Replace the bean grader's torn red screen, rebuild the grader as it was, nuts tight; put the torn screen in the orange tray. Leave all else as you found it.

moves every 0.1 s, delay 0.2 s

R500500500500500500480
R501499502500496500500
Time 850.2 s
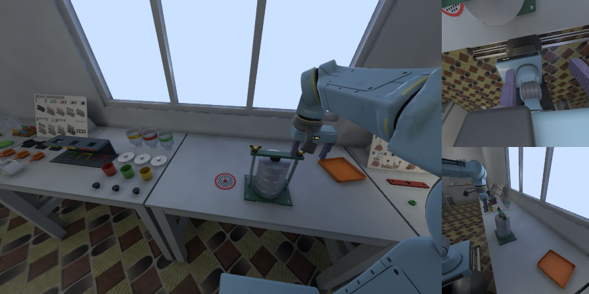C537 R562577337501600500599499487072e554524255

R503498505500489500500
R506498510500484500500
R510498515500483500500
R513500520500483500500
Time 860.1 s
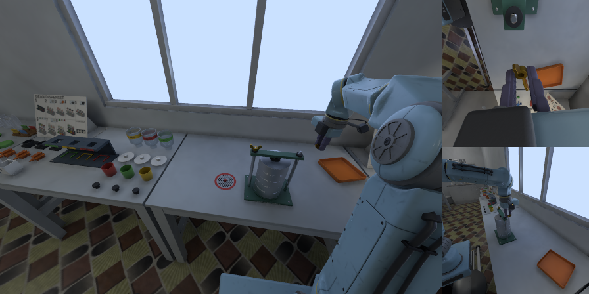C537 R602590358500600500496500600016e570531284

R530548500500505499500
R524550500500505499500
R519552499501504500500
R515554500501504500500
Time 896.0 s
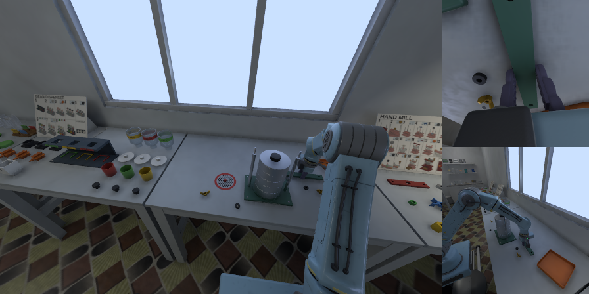C537 R610652380500600500515500599028e581555320

R500501500
hold
hold
R500500500
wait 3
R500500500500500500511
hold
hold
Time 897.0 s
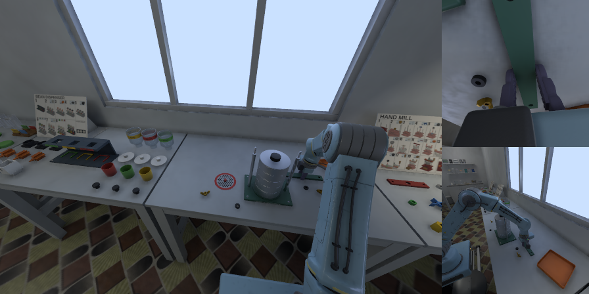C537 R610653380500600500515500599028e581555320

hold
R500499500
R500496499
R500492498
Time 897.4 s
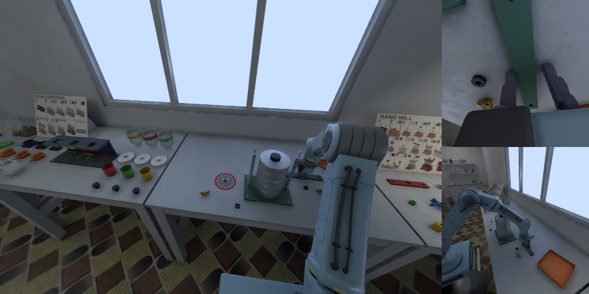C537 R610652380500600500515500599039e581555320

R500487498
R498479499500500500511
R495467501
R489459501
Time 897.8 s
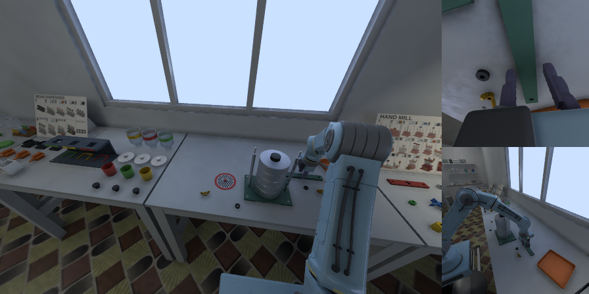C537 R610647379500600500515500599039e580552317

R481454502
R474453502
R468454501
R465457498
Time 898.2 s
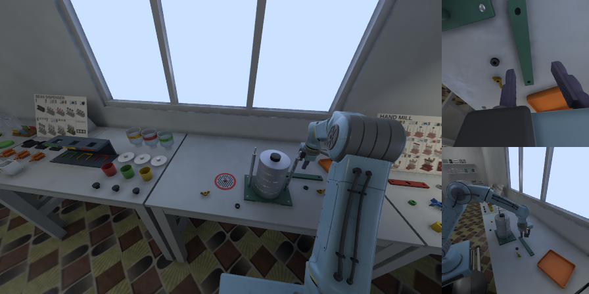C537 R603628380500600500515500599050e574545310

R463460495
R462461492499499500500
R461464488
R461467483
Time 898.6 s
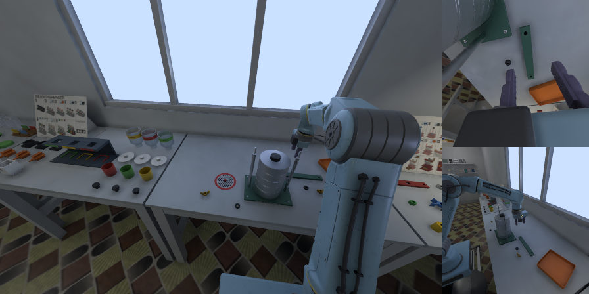C537 R587609378500600500515500599050e565538302

R461469478
R461473473
R464480468
R468490468
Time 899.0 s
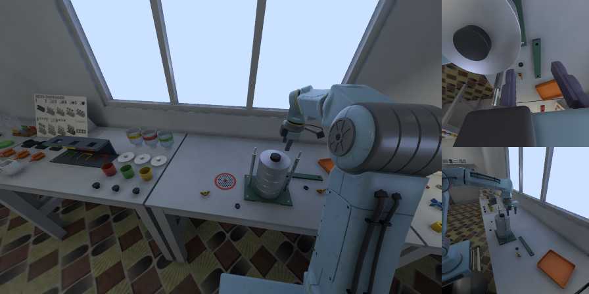C537 R570596369500600500514500599050e558531289

R478504474
R487515484
R495518493
R499518499
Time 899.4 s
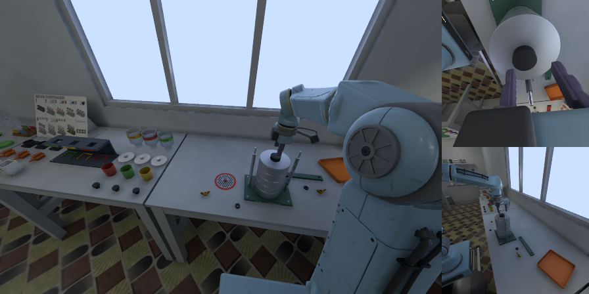C537 R559596358500600500514500599050e555527278

R501514501
R500509501
R500504501
hold
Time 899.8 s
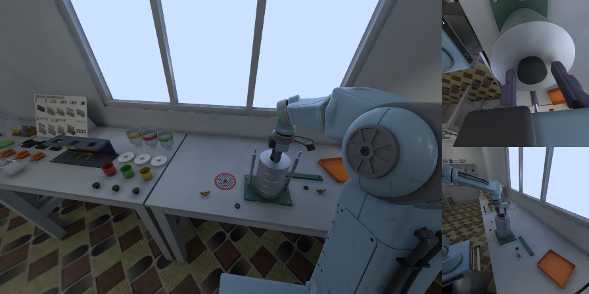C537 R559602358500600500514500599050e555528280

hold
R501500501
R501500502500500500460
R500500502500500500460
R500500501500500500460
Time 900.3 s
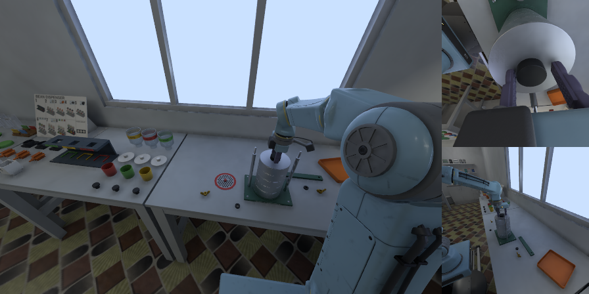C537 R559603358500600500514500599049e555528280

R500500500500500500460
R500500500
hold
R500499500
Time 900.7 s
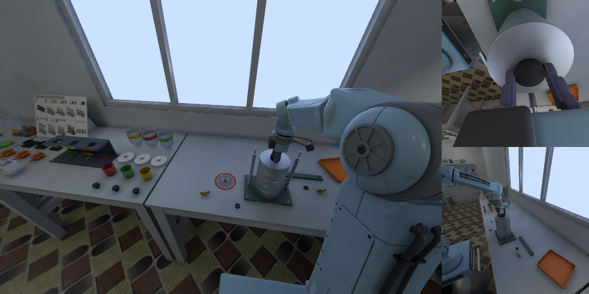C537 R559603358500600500514500599039e555528280

R500496500
R500492500
R500488500
R500484499
R501480490
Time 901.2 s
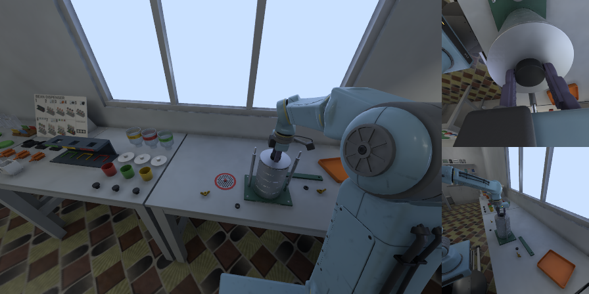C537 R559600358500600500514500599039e555528280

R502478479
R505484465
R510493456
R517502453
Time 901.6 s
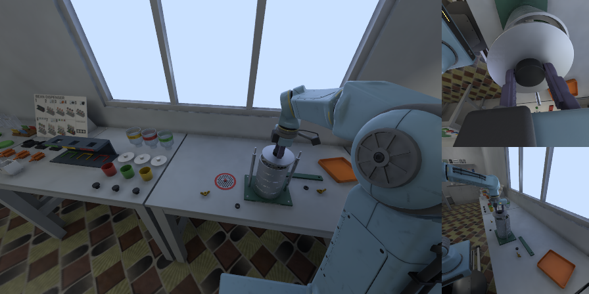C537 R560592352500600500514500599039e555525269

R524511456
R530520467
R535527477
R538531489
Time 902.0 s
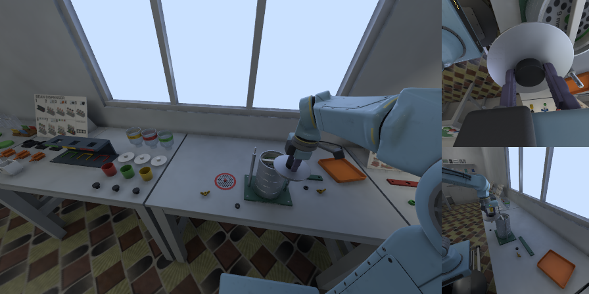C537 R568595333500600500514500599039e555524254

R539535497
R537538504
R533540508
R529542510501501499500
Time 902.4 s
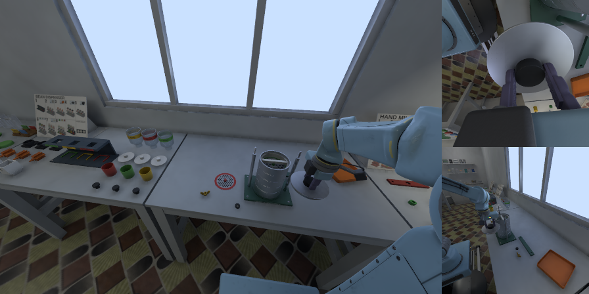C537 R584609329500600499514501599039e558524262

R526545510
R521547509
R517547508
R510544506e513514537
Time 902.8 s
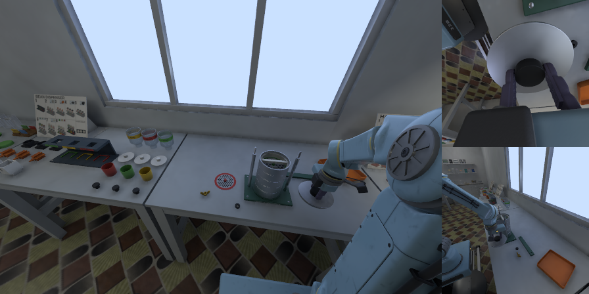C537 R597628332500600500515500599039e565528279

R505539504e510514532
R501529502
R500518500
R500508500
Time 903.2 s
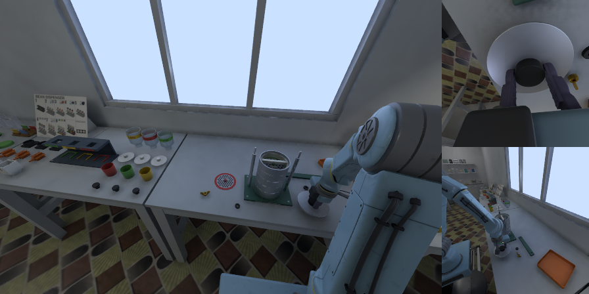C537 R601647334500600500515500599039e570534292

hold
hold
R500500500
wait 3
R500500500500500500511
hold
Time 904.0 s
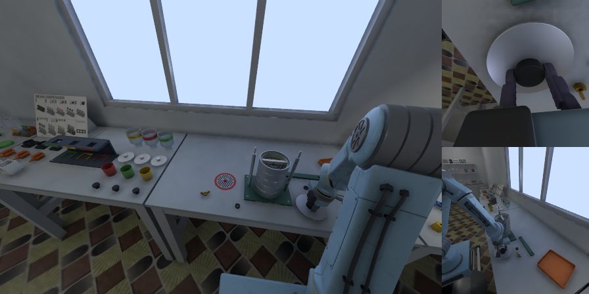C537 R601649334500600500515500599039e570534293

hold
hold
R500499500
R500495498
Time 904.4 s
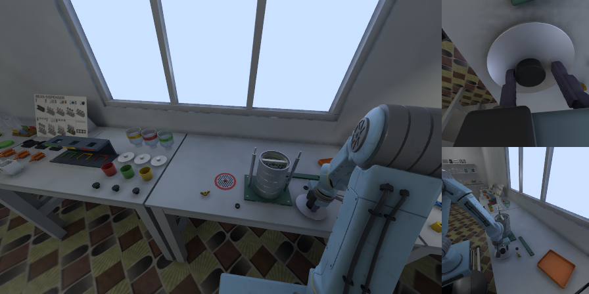C537 R601649334500600500515500599050e570534293

R499490497
R499484498
R498476500500500500468
R495465498
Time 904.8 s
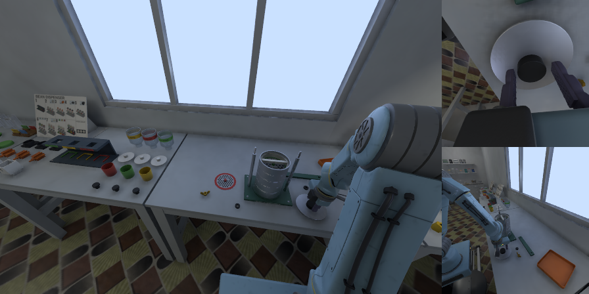C537 R601645334500600500515500599050e569533290

R489456497
R480454494
R473455494
R469457495
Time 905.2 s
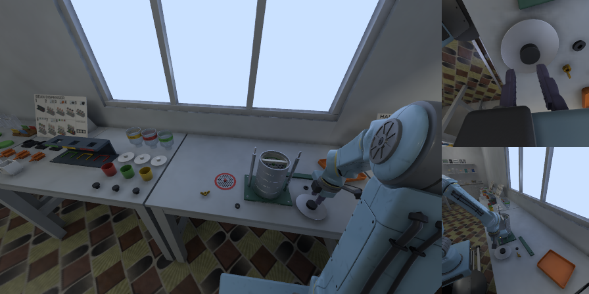C537 R596628332501600500515499599018e563527276

R466460498499500501500
R463462502
R461465507
R460467514
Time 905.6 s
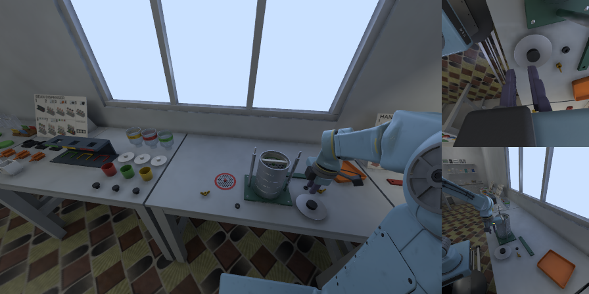C537 R581610331500600500515500599018e557524261

R462474521
R463481529
R468492529
R479506523500499500500
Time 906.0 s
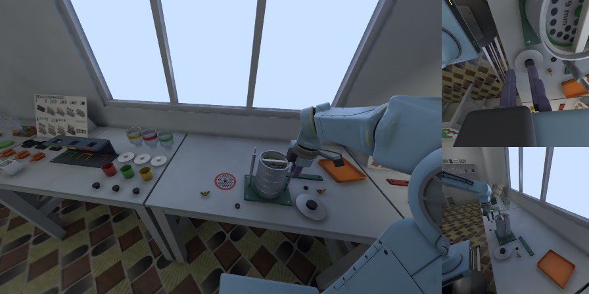C537 R564598340500600500515500599018e555524262

R488516515
R496518507
R499516502
R500512500
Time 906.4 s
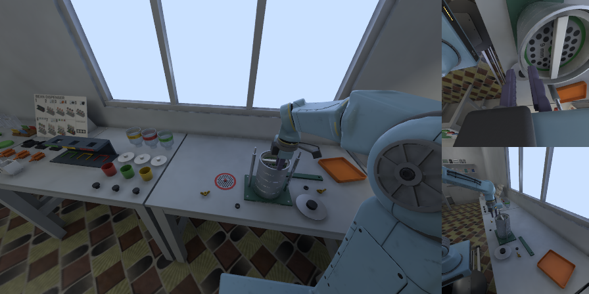C537 R558602347500600500514500599018e554525270

R501508501
hold
hold
hold
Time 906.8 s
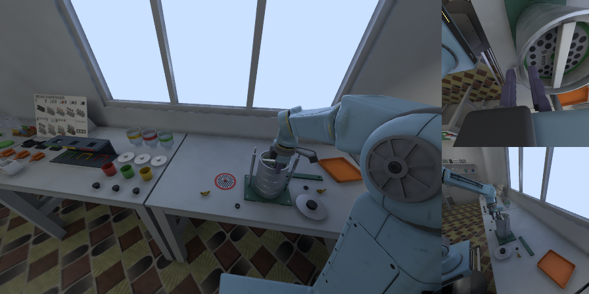C537 R558606348500600500514500599018e555526272

R500500501
R500500503500500500482
hold
hold
hold
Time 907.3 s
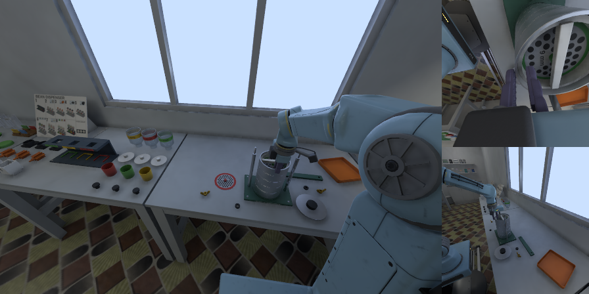C537 R558606348500600500514500599004e555526272

hold
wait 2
R500496500
R500492500
R500487500
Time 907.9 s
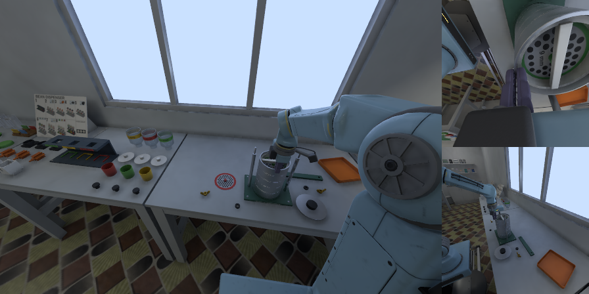C537 R558606348500600500514500599003e555526272

R500484501500501500500
R501478507500503500500
R501476517500505500500
R499483532500506500500
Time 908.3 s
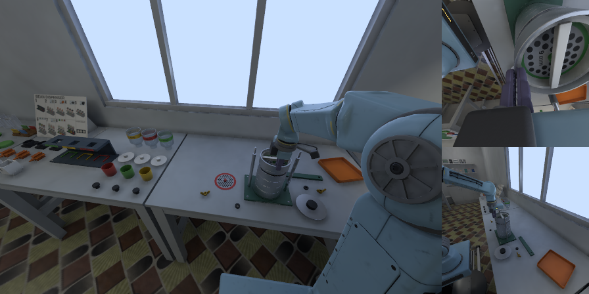C537 R558600349500600500516500599003e555526271

R495494544500507500500
R487506549501507500500
R480512546501507500500
R473517542501507500500
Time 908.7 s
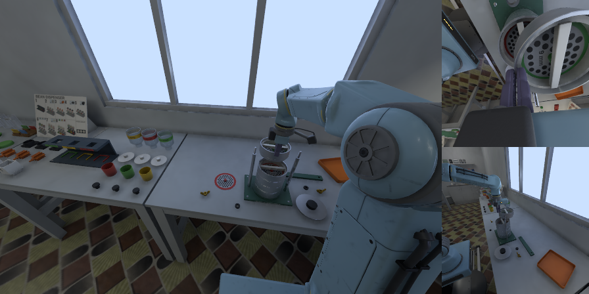C537 R557595364500600499525501597003e554530286

R469520539500507500500
R465522533500507500500
R462523529501507500500
R459523526501507500500
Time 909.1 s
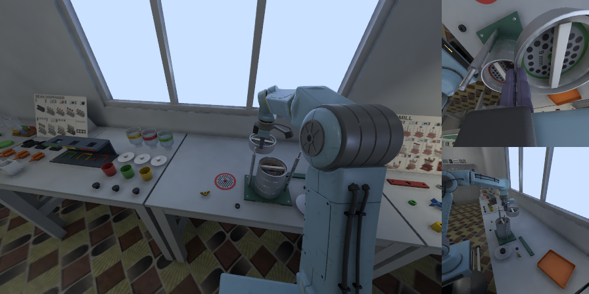C537 R545602382500600499535501594003e549538304

R459524524501507500500e476521526
R460525520500507500500
R458526518500507500500
R459528517501507500500
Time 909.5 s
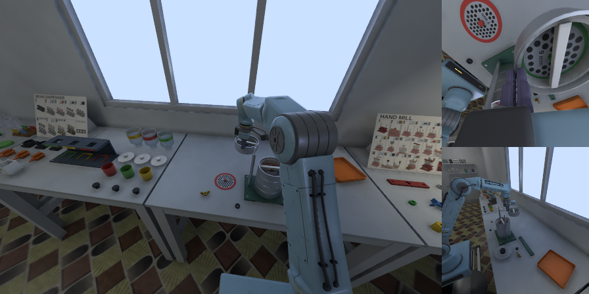C537 R528613393500600500545500589003e539548315

R460530515501507500500
R462534513500507500500
R465537511500507500500
R475535507501507500500
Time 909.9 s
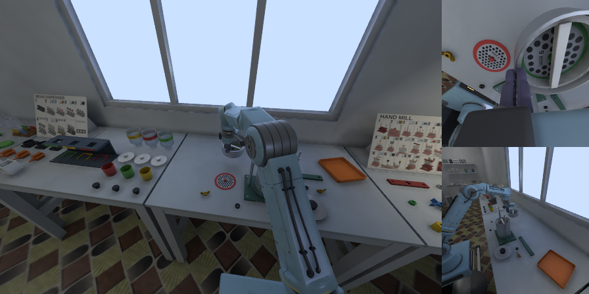C537 R510626400500600500554500584003e529559325

R485532504501506500500
R494523502500504500500
R499514500
R500508499
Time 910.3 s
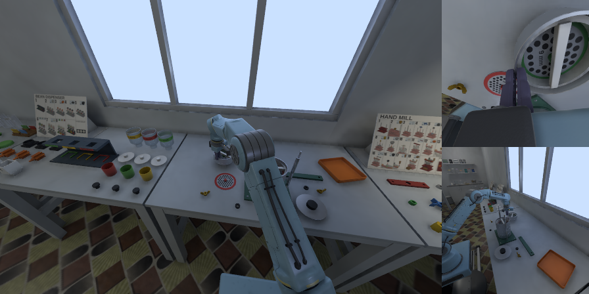C537 R500641403500600500562500578003e524567329

R500505500
R500503500500500500500
hold
hold
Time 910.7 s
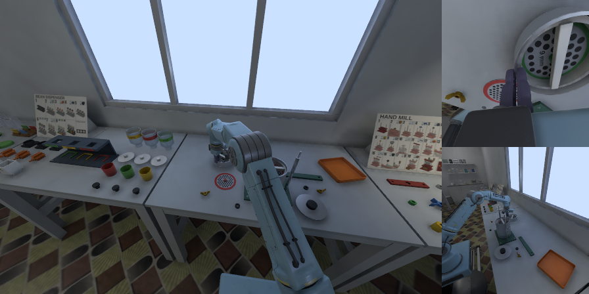C537 R500644403500600500563500578003e524567329

R500500500
hold
hold
hold
R500500500500500500512
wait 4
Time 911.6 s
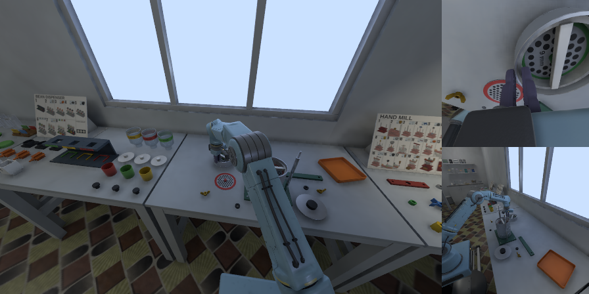C537 R500644403500600500563500578018e524567329

R500498499
R499495498
R499490498
R500484499500500500504
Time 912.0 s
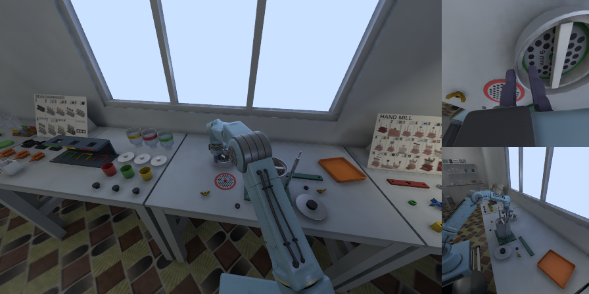C537 R500643403500600500563500578018e524567329

R506474499500497500500
R514464498500494500500
R526461495500493500500
R536462491500493500500
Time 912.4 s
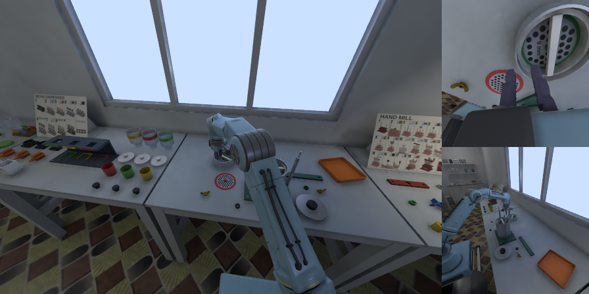C537 R502632402500600500559500581022e526562326

R542466487500493500500
R544470484500493500500
R545474481500492500500
R545477478500492500500
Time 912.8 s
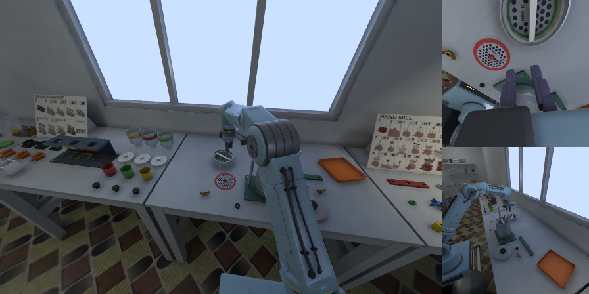C537 R519617397500600500550500586022e537551318

R544480474499493500500
R543482470499493500500
R541485466500493500500
R539488463500493500500
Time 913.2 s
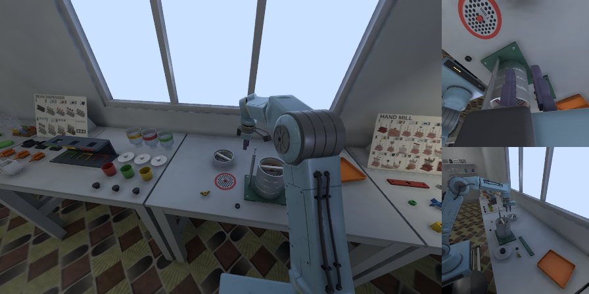C537 R539608385500600500540500592022e547540306

R536493460500493500500
R533499458500493500500
R527508463500492499500
R518517474500493499500
